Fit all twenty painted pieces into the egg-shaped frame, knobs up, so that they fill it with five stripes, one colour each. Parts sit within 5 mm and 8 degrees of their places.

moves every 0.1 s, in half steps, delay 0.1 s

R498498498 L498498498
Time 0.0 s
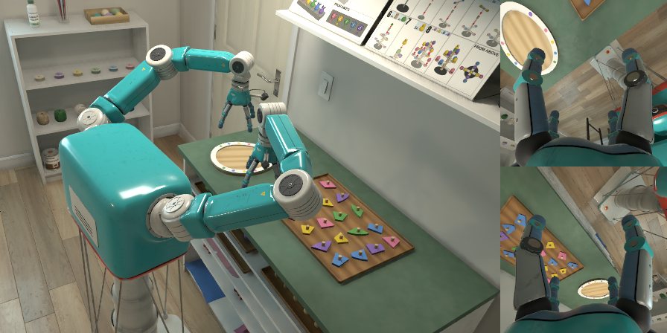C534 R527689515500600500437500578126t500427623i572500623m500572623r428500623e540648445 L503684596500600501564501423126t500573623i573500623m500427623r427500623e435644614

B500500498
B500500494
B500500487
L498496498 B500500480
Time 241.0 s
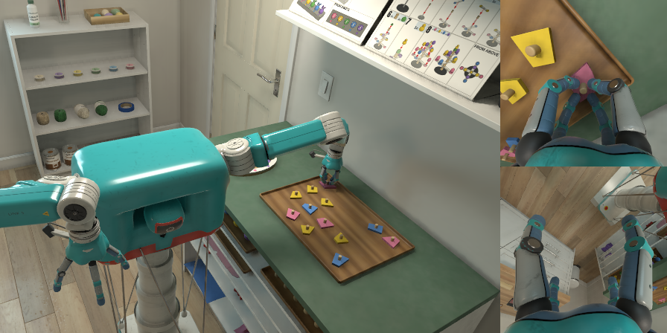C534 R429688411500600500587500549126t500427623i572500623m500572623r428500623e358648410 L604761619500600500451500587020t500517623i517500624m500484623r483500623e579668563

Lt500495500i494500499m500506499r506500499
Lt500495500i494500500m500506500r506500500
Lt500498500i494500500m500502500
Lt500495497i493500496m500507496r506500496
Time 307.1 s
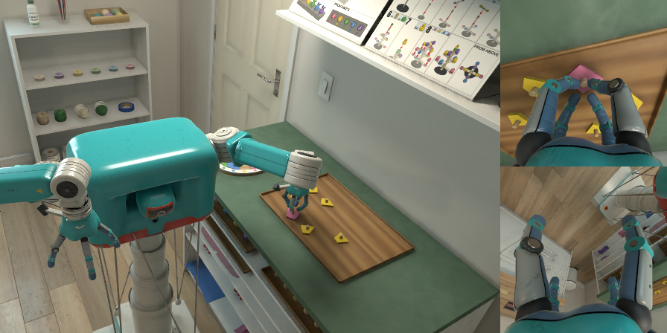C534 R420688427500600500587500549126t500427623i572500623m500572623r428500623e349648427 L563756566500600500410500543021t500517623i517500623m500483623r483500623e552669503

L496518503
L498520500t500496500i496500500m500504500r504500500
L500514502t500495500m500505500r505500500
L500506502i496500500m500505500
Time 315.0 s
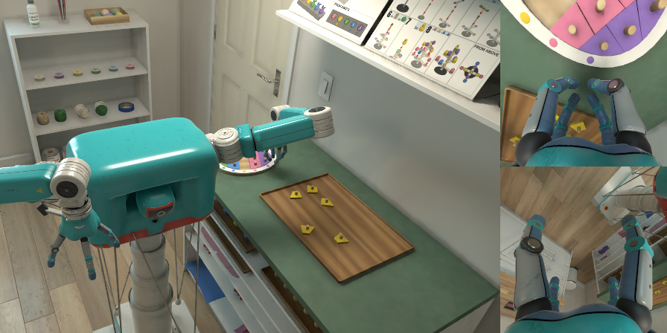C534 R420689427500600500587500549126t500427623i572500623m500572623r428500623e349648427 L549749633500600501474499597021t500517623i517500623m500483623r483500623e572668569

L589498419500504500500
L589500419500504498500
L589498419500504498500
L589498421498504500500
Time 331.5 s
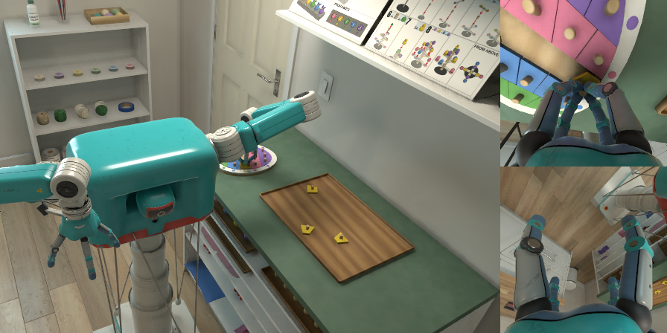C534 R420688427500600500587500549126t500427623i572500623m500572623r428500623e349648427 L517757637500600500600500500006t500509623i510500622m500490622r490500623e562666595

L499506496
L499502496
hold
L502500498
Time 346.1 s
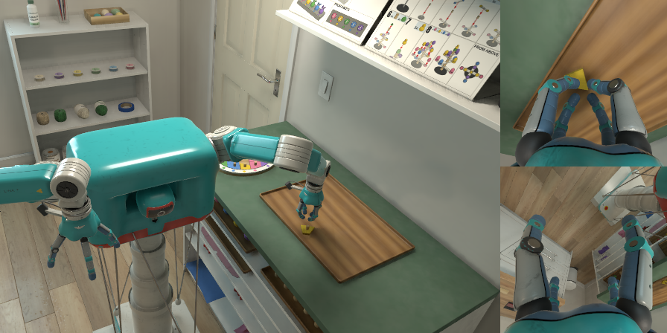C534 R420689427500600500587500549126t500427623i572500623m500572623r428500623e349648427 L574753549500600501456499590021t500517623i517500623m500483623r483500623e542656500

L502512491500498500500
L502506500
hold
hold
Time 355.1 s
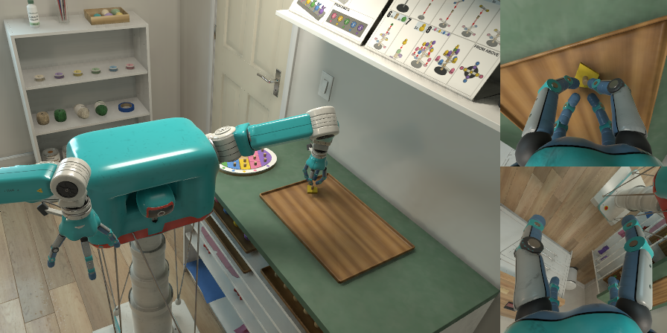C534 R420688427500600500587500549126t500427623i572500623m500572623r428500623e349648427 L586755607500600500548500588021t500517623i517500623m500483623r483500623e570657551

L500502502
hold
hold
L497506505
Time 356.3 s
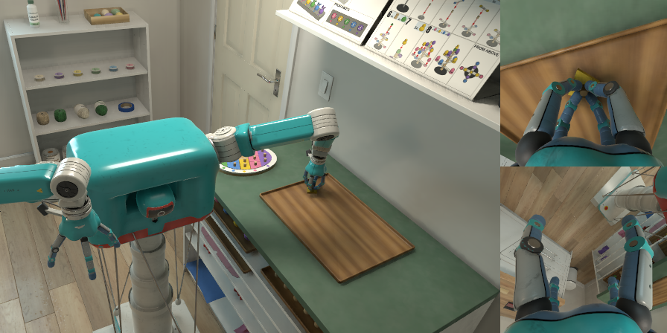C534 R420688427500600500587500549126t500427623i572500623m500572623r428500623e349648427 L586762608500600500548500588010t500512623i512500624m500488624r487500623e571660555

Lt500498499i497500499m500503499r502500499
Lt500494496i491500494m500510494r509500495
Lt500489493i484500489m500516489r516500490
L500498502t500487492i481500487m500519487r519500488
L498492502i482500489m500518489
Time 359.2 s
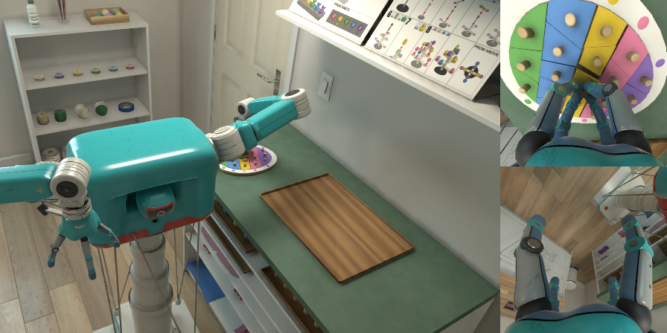C534 R420688427500600500587500549126t500427623i572500623m500572623r428500623e349648427 L513756656500600500529500596006t500510623i509500623m500490623r490500623e555670606

L500498500
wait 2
L498502502498502500500
L498506502
L498512502500502500500
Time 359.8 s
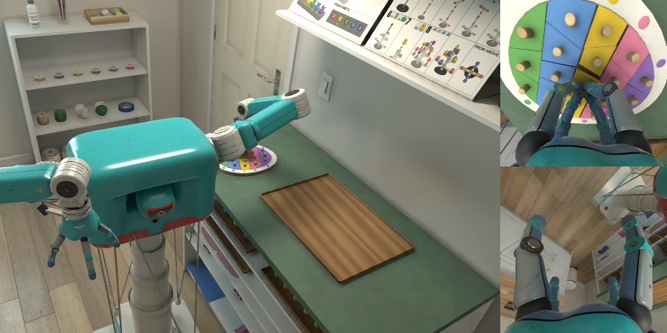C534 R420688427500600500587500549126t500427623i572500623m500572623r428500623e349648427 L513756656500600500530500595006t500510623i509500623m500490623r490500623e555670606

L500512502
L500510500500498500500
L500506500500496500500
Li483500490
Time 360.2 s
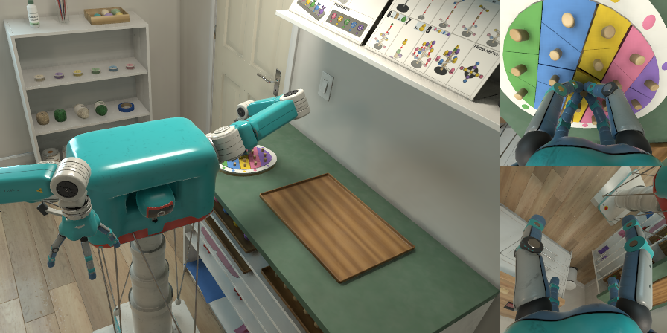C534 R420688427500600500587500549126t500427623i572500623m500572623r428500623e349648427 L513759656500600500530500595006t500510623i509500623m500490623r490500623e554671607

L502500500
L500500500
L500502500
hold
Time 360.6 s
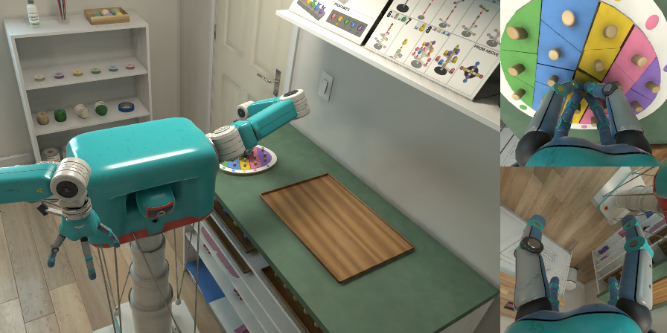C534 R420688427500600500587500549126t500427623i572500623m500572623r428500623e349648427 L513760656500600500529500596006t500510623i509500623m500490623r490500623e554671608

hold
hold
Lt500494496i491500495m500509495r509500495
Lt500499500i499500500m500501500r501500500
Lt500502500i501500500m500499500r499500500
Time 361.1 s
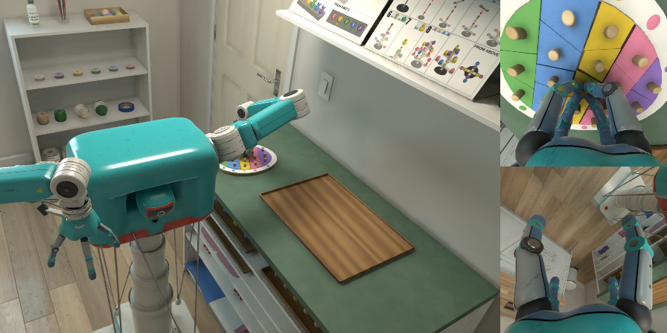C534 R420688427500600500587500549126t500427623i572500623m500572623r428500623e349648427 L513760656500600500529500596006t500510623i509500623m500490623r490500623e554671608

Lt500503500i503500500m500497500r497500500
Lt500503499i503500499m500497499r497500499
hold
Lt500502500i503500500m500498500
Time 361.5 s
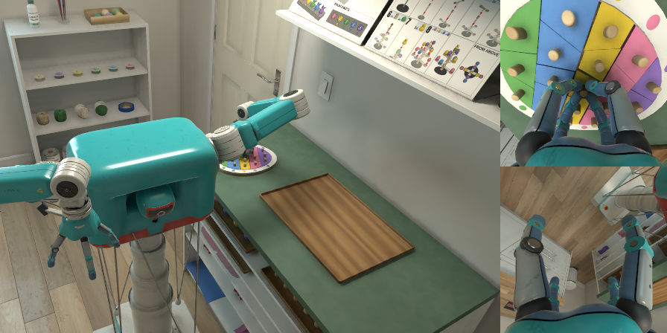C534 R420688427500600500587500549126t500427623i572500623m500572623r428500623e349648427 L513760656500600500529500596014t500514623i513500623m500487623r486500623e554671608

hold
L500490500t500503501i504500501m500497501r497500501
L500476500i503500500m500497500
L498458502t500509500i509500500m500491500r491500500
L498444502t500516500i516500500m500484500r484500500
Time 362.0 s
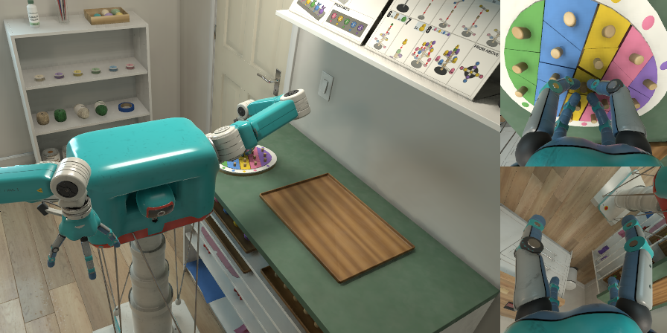C534 R420688427500600500587500549126t500427623i572500623m500572623r428500623e349648427 L513758656500600500529500596018t500516623i516500623m500484623r484500623e555670607

L494430503t500519500i520500500m500480500r481500500
L492414503500504500500
L489408504500510500500i509500500r491500500
L485408509500518500500m500496500
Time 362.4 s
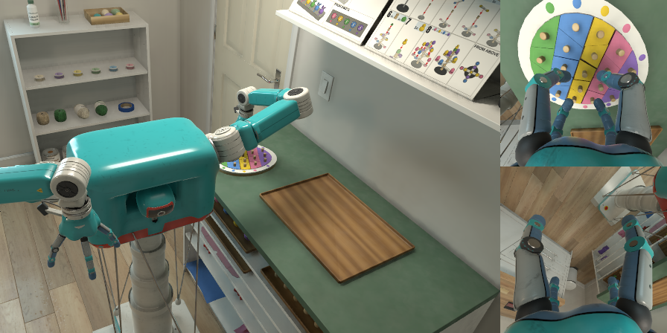C534 R420688427500600500587500549126t500427623i572500623m500572623r428500623e349648427 L512743657500600500530500595054t500534623i533500623m500467623r467500623e557667604

L478416512498530500500
L470436516498544500500
L466458516500552500500
L468480516500550500500
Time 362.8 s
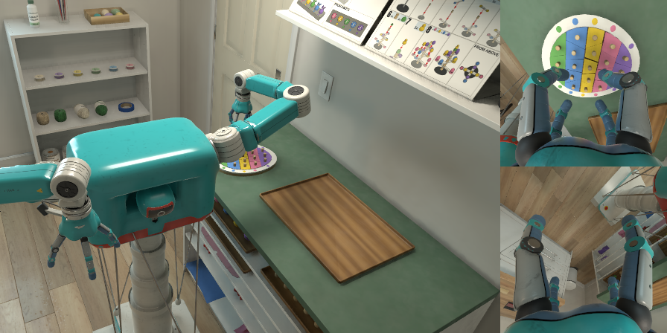C534 R420688427500600500587500549126t500427623i572500623m500572623r428500623e349648427 L507725659500600500554500584060t500536623i536500623m500463623r464500623e555666604

L472496515500542500500
L476500513500534500500
L481498510500522500500
L485498507
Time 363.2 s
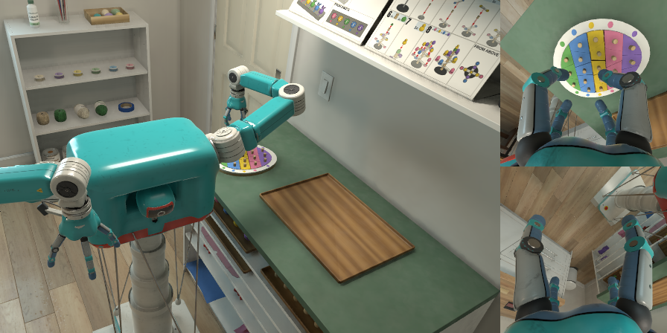C534 R420688427500600500587500549126t500427623i572500623m500572623r428500623e349648427 L501724662500600500576500565060t500536623i536500623m500463623r464500623e552667609

L491498506
hold
L498498502
hold
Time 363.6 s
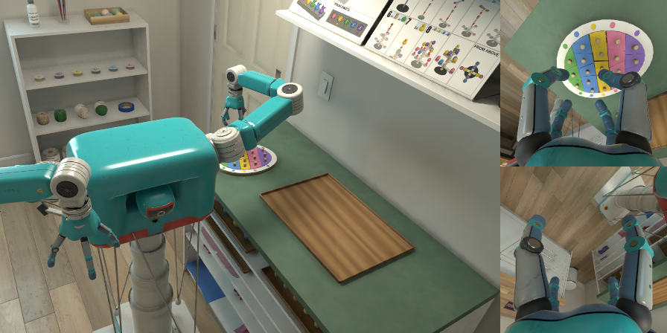C534 R420688427500600500587500549126t500427623i572500623m500572623r428500623e349648427 L500724663500600500577500563060t500536623i536500623m500463623r464500623e550667611

hold
hold
hold
hold
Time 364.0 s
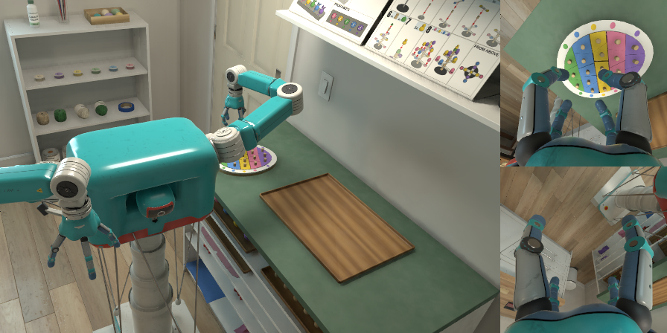C534 R420688427500600500587500549126t500427623i572500623m500572623r428500623e349648427 L500724663500600500577500563060t500536623i536500623m500463623r464500623e550667611

hold
hold
hold
hold
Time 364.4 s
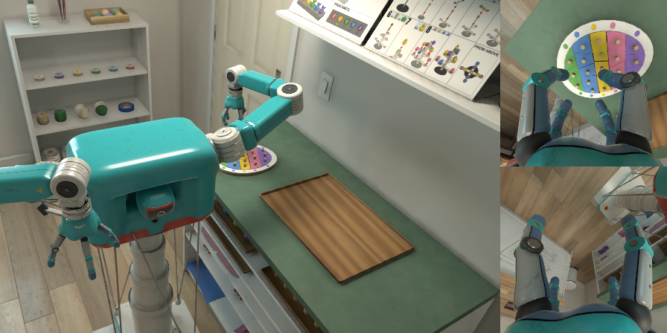C534 R420688427500600500587500549126t500427623i572500623m500572623r428500623e349648427 L500724663500600500577500563060t500536623i536500623m500463623r464500623e550667611

done
